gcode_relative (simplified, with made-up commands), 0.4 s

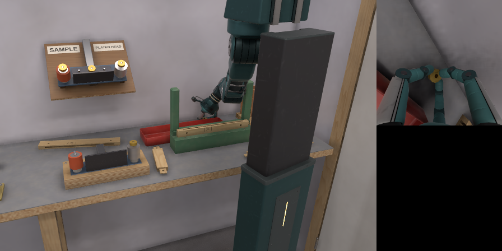R 609 -252 24, 57 -13 -81, 20 -94 29, 20, tips 0 -22 152, 8 5 146, -20 12 152. Base. Camera -706 770 745, 74 -52 -42, -56 -83 2

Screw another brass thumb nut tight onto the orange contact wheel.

G91 G1 X0.3 Y-0.2 Z14.1 A0.0 B0.0 C0.0 S4.6
